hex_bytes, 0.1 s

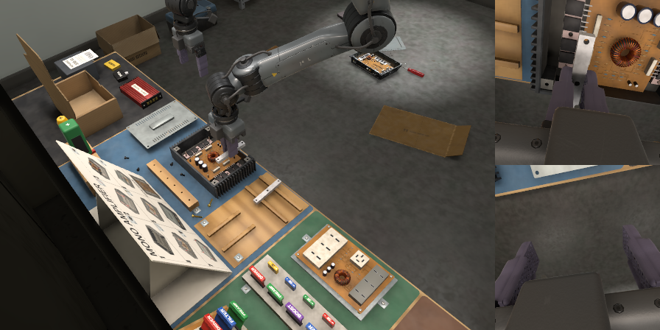R -217 696 1048, -1 100 0, -66 0 75, 94. L -100 786 755, 0 100 0, -67 0 74, 13. Base. Camera 868, -5 75 66, 100 7 0

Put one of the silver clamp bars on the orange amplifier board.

8008008008008008000008119417ED800800800E82800800800
